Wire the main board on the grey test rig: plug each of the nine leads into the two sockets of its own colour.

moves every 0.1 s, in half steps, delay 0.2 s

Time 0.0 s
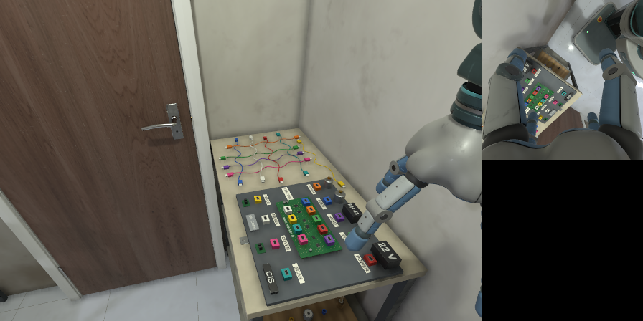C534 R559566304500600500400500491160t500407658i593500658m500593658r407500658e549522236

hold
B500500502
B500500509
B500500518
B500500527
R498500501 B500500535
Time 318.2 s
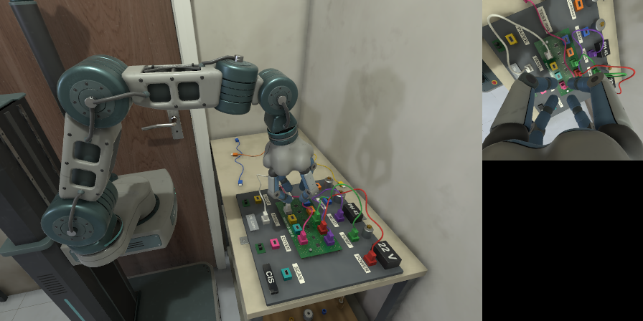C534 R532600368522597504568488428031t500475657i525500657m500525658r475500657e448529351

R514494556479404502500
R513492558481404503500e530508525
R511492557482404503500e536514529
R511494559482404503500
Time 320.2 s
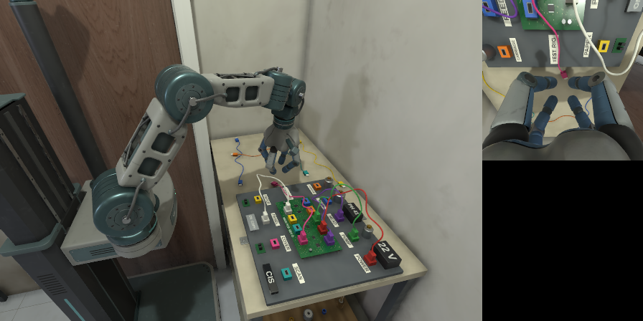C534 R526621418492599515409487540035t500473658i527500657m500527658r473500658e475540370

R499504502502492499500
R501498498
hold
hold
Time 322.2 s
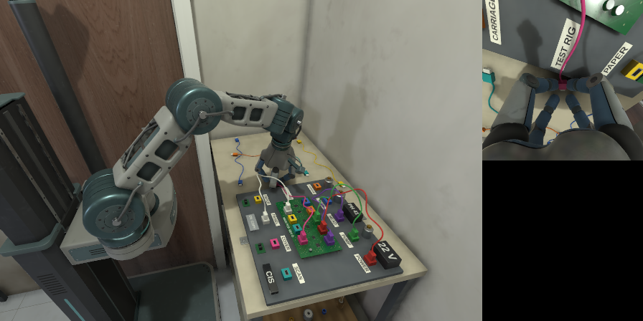C534 R525635420490598517403487520024t500478656i522500656m500521656r479500656e477545371

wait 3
R501506498
hold
R501504498
R501502498
hold
R501500498
R501498498
R500496500
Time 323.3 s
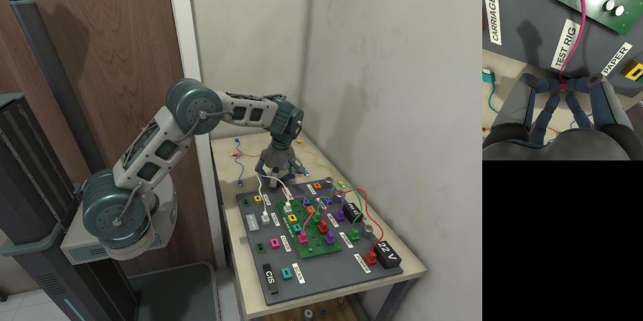C534 R525635420490598517403486520024t500478656i522500656m500521656r480500656e477545371

R500492500
R500490500t500502500m500499500
R500486500
R499484502r501500500
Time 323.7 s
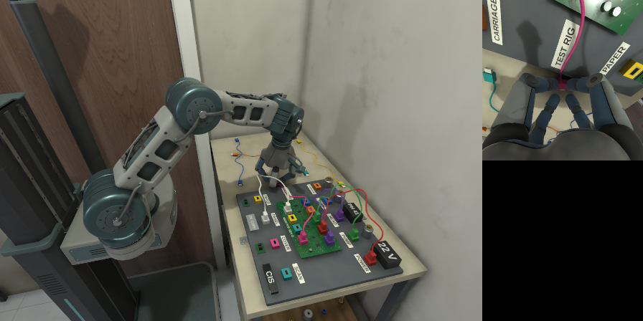C534 R525633420490598518403486520024t500477657i522500656m500520656r480500656e476545371

R499482502i498500500m500499500
R500482500m500499500
R500488500t500502499i497500499r501500500
Rm500499500
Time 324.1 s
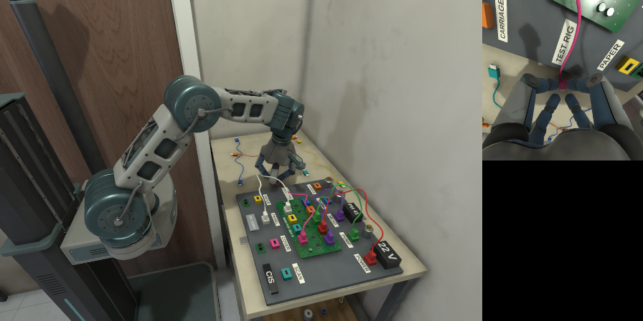C534 R525629420490598518403486520022t500478657i522500657m500519656r481500656e476543371

R500500500i497500499r501500500
hold
hold
R504490499495526495500
R508482500489552489500
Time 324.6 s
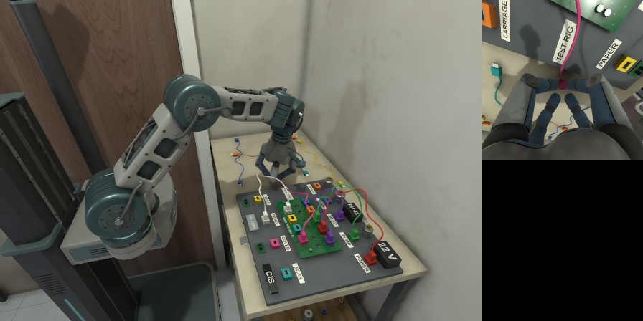C534 R525629420490598518403486520021t500478657i522500657m500519656r481500656e476543370

R510476501488564484500
R513476499488564482500
R513476497493564481500
R511476497495564480500e461492512
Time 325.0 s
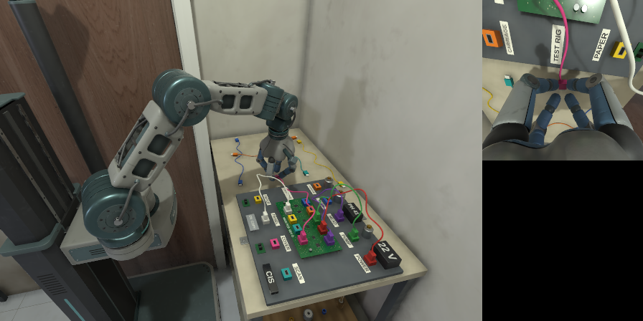C534 R528625420505599511419498558021t500478657i522500657m500519656r482500656e468539372

R511478497498564477500
R512484495498564477500
R512494495500562477500
R512508495503562476500
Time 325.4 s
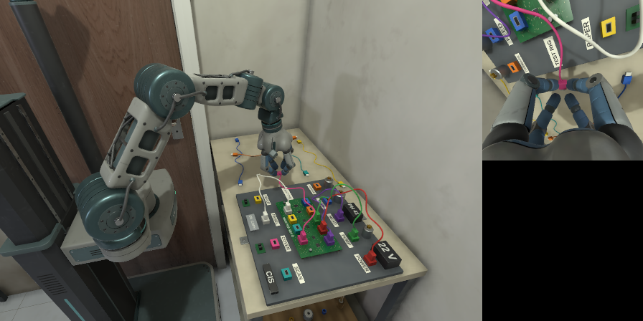C534 R530620419524597503455509589021t500478657i522500657m500519656r482500656e461537374

R512518495505562474500
R510520494507560473500
R510522494509560474500e500506529
R508520492512560472500e503502528
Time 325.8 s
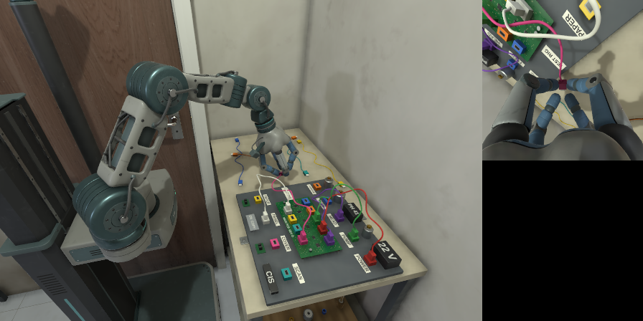C534 R533622418538592494494509599021t500478657i522500657m500519656r482500656e458538379

R508522492513558468500e505502533
R506522493513552468500e507500533
R504522495510532480500
R502522499504512493500
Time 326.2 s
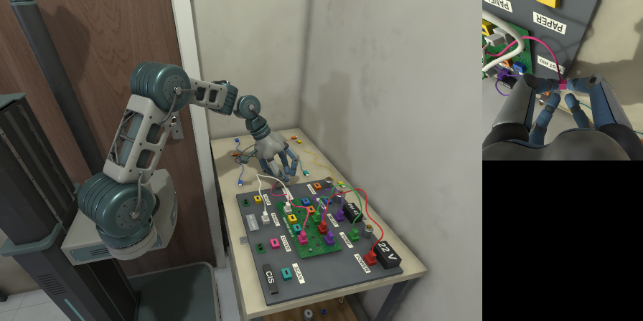C534 R536627415553582481540495591021t500478657i522500657m500519656r482500656e459538386

R499518498
R498514501
hold
R500502500
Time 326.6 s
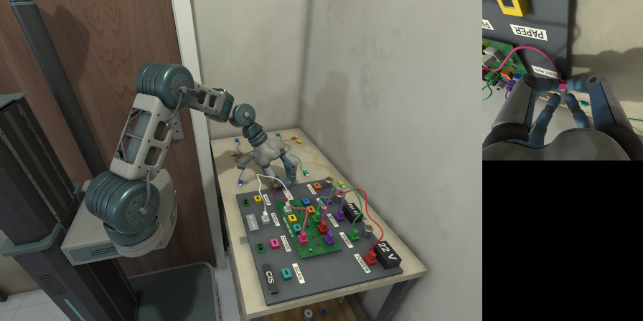C534 R536631415555581480545491589021t500478657i522500657m500519656r482500656e460540388

hold
hold
R498504501503496490500
R496508501503492480500e487494503
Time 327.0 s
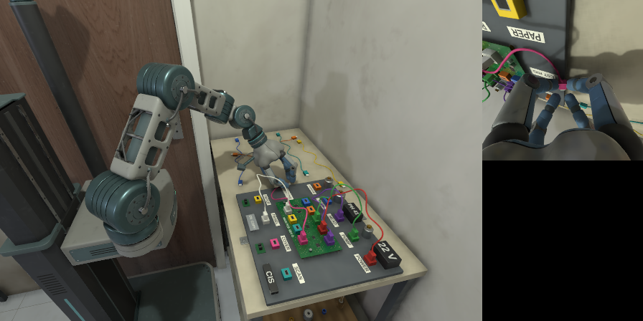C534 R536631415555581480545492589021t500478657i522500657m500519656r482500656e460540388

R494508500504492476500e488488505
R496508501504492478500e492490508
R494510498504492478500e491496510
R494512498504492478500i497501499m500499500e494502515
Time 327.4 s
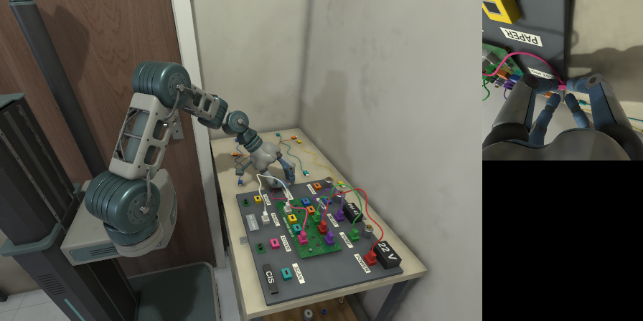C534 R535632415567572486538482591021t500479656i521500656m500519656r482500656e457538388

R496514499502494486500i497501499r501500499e500504516
R500518500502496494500t500501500i496501498m500498499r502500499e506504514
R500516500i496501498e508504510
R499510502t500501500i497500499e507500506
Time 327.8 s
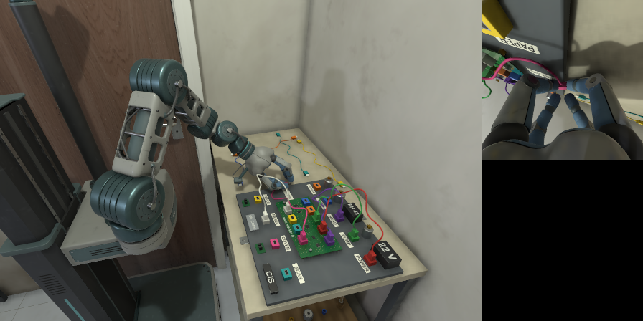C534 R535632415576564490532477592019t500480655i521500656m500518656r482500655e456538391

R501504502e506496502
R501496502e503492497
R500486500e502490494
R500478500i497500499m500501500r499500500e497488489
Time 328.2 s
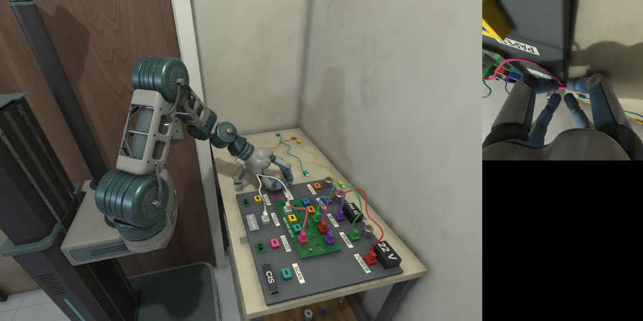C534 R535632415576564490532477592019t500479656i521500656m500517655r483500655e457536391

R500476500t500501500m500501501
R501478498i497500499r499500501
R501488498
hold
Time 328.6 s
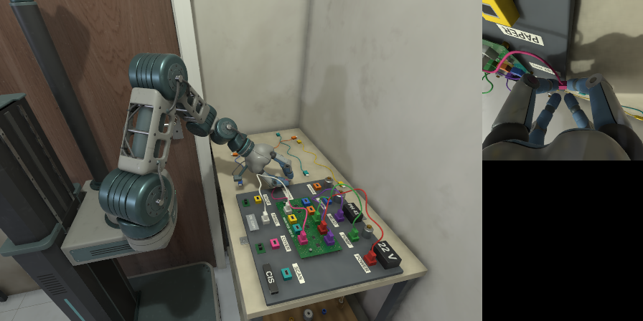C534 R535627415576565491532476592020t500478657i522500657m500518656r483500655e456534388

hold
Rt500503499i496500498m500499499r501500499
Rt500505498i494500497m500496498r503500498
Ri493500497r504500498
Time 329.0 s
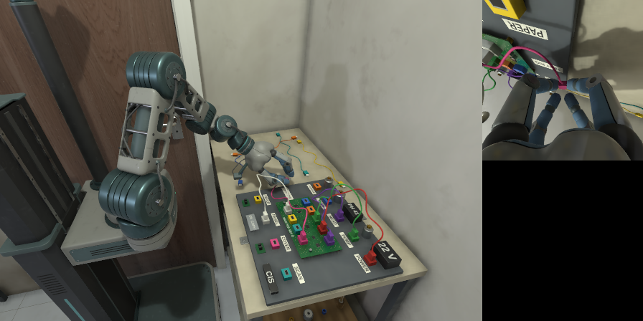C534 R535627415576565491532476592020t500479657i522500657m500518656r482500656e456534388

Rt500505498i493500497m500496498
hold
hold
R504482493509506513500
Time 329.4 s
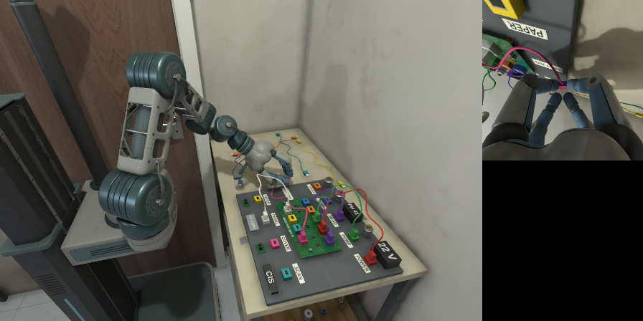C534 R535627415576565491532476592015t500480656i521500656m500514654r486500654e456534388

R509462484520516524500
R512448466537530523500i492500497m500499500r502500499
R513444454550544516500
R513442445555554513500t500506498i490500496m500497499r503500499
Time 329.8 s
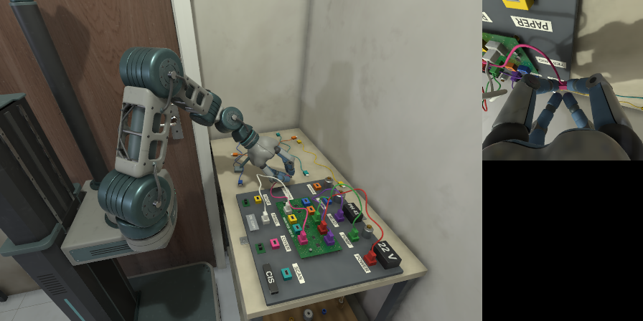C534 R536619411565576493549465580014t500480656i521500656m500513653r487500654e455529378

R514444444556558514500t500507497i487500495m500495498r505500498
R511446445554560515500t500509496i486500493m500494497r506500497
R511448445552560514500t500510495i483500492m500492496r508500496
R511450447550562516500t500511495i482500491m500491495r509500495
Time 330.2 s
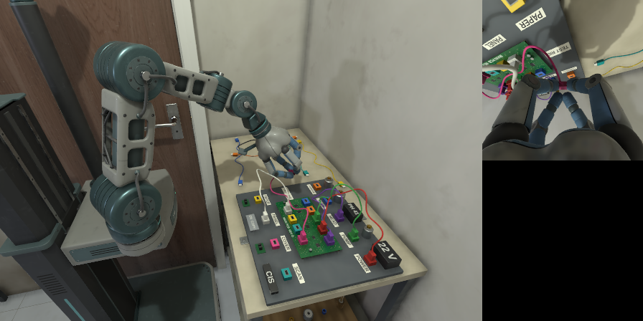C534 R539607399554584499579449534011t500480656i520500656m500511653r489500653e450525364

R508450448547564517500t500511495
R504452447545564519500
R499458444543566518500
R488472437541568516500
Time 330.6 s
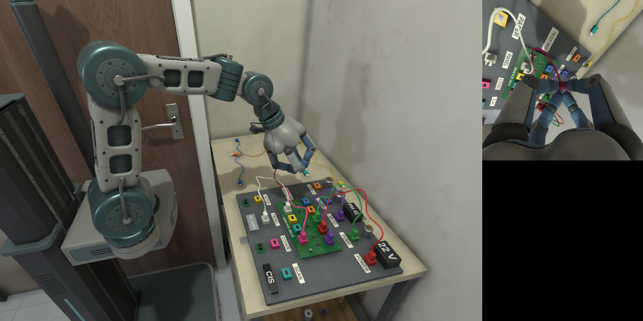C534 R540598390545589505588456484010t500481656i520500656m500510652r490500652e447524356

R477486433539570511500
R468494429535572508500
R462498427533574507500
R461500429533574507500
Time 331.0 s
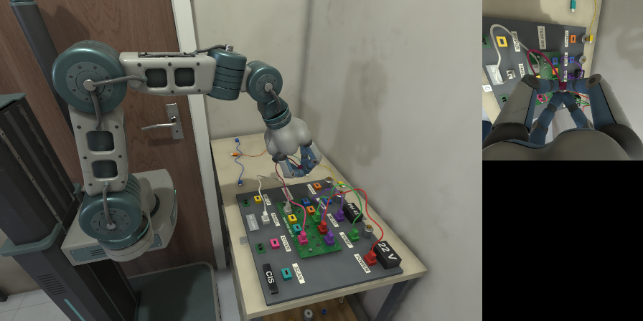C534 R535594374541591509565478428010t500481656i520500656m500510652r490500652e441523350

R463500432534574505500
R465500432534574505500
R464500434533574507500
R461510437533572507500
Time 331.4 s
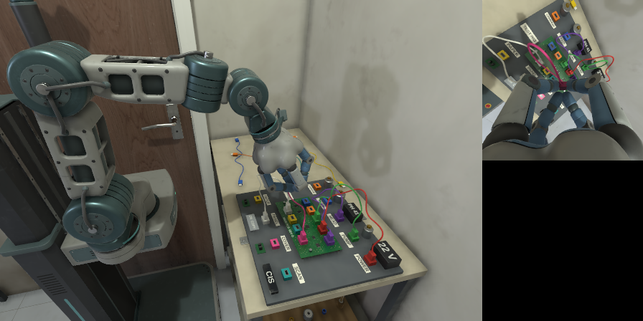C534 R527594359541591509518501402010t500481656i520500656m500510652r490500652e431522346

R461528448534570505500
R458560472529558502500
R458588495523544500500
R461598508517534498500
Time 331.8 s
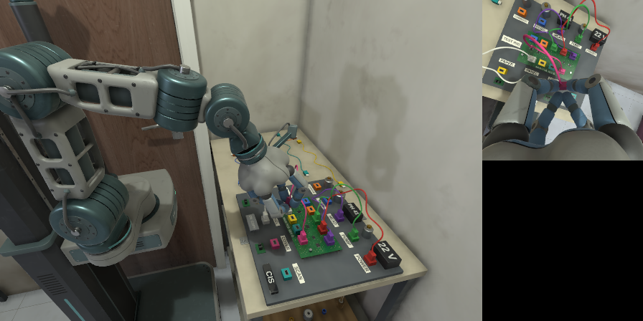C534 R519603350543590510472523407010t500481656i520500656m500510652r490500652e423522344

R464592509513528497500
R469578508511522499500
R475562508509516498500
R486536505506510500500
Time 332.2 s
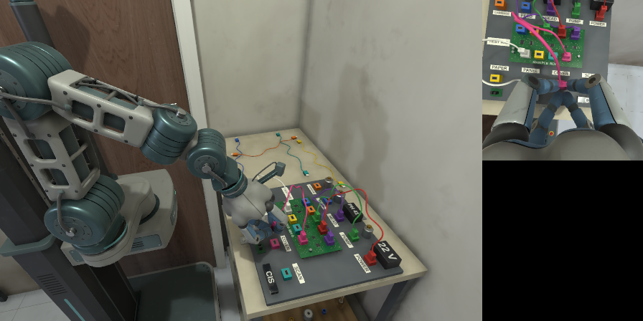C534 R512621352545589510455532417010t500481656i520500656m500510652r490500652e423522344

Rt500507497i488500494m500498499r502500499
R500502500t500504499i493500497m500503501r498500501
R500500500
hold
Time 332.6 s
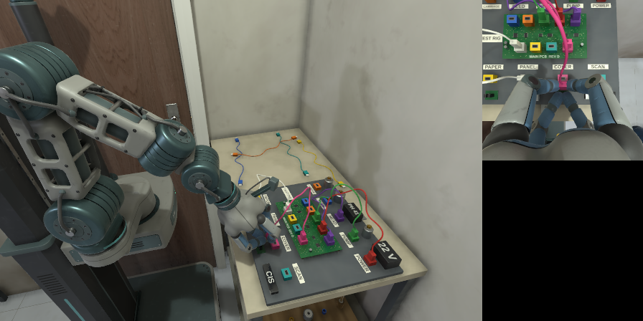C534 R511625352546588510453534419013t500480657i521500657m500512653r488500653e424522344

hold
R512504503501502496500
R521508506502502494500
R523510506502502494500
